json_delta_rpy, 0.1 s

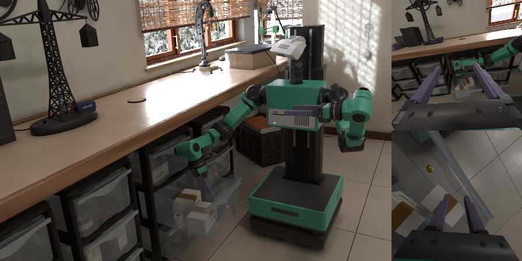R 497 -249 174, -9 33 -94, 69 70 18, 36. L 497 119 592, 1 -100 -7, -100 0 -6, 80. Camera 1741 507 968, -79 -52 -32, -52 85 -8

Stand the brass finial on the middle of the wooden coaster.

{"right": {"position": {"x": -9.7, "y": -0.8, "z": -6.5}, "rotation": {"roll": -0.7, "pitch": 0.8, "yaw": -0.7}}}
